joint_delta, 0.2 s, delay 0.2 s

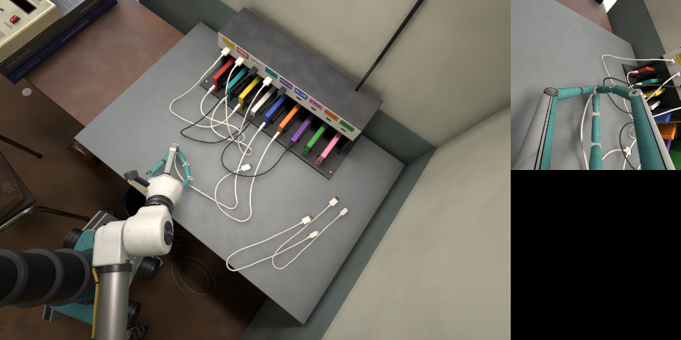R joints -37 27 -10 131 7 -34 79, 417 -223 38, 77 26 -58, 50 -82 30, 4, tips 0 -11 198, 6 4 198, -7 4 198. Torso joints 466. Base. Camera 180 -464 841, 32 3 -95, 33 -94 8

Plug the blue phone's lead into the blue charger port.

R472516551506565546533496t500507498i493496497m508493496 B500500500
